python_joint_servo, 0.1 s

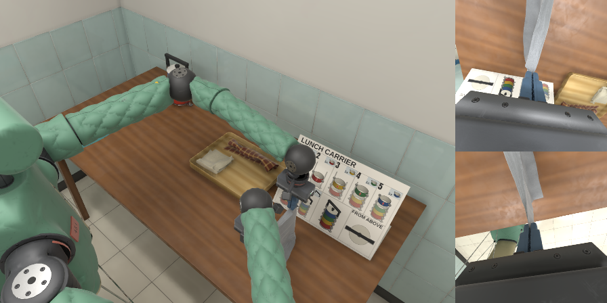R joints 93 60 -91 128 91 -90 46, 604 -248 990, 0 0 -100, 37 -93 0, 2. L joints 98 10 -97 84 98 -85 -84, 793 -172 1007, 1 0 -100, -37 93 0, 2. Torso joints 639. Base. Camera 275 -745 1931, 33 66 -68, 89 -45 -1
right.servo_j([1.617, 1.048, -1.589, 2.238, 1.591, -1.576, 0.811])
right.gripper.move(0.002)
left.servo_j([1.710, 0.173, -1.692, 1.473, 1.702, -1.482, -1.475])
left.gripper.move(0.002)
torso.move(0.639)
base.move(0.000, 0.000, 0.000)

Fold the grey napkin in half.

right.servo_j([1.595, 1.022, -1.595, 2.253, 1.567, -1.560, 0.853])
right.gripper.move(0.004)
left.servo_j([1.697, 0.208, -1.699, 1.520, 1.686, -1.471, -1.462])
left.gripper.move(0.004)
